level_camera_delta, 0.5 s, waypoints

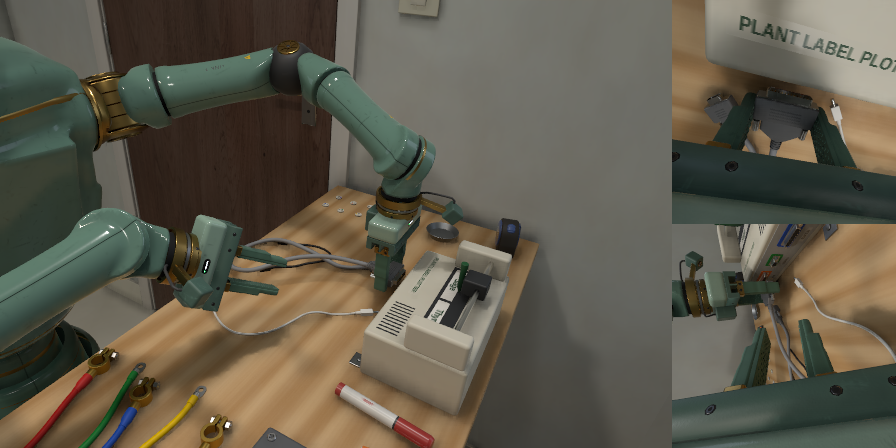R -68 391 535, 81 44 39, -25 86 -45, 30. L 113 458 645, 0 100 0, -48 1 -88, 54. Camera 1301, 3 49 87, 100 -5 0

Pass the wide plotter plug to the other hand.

R500500500 L507500507500500500490
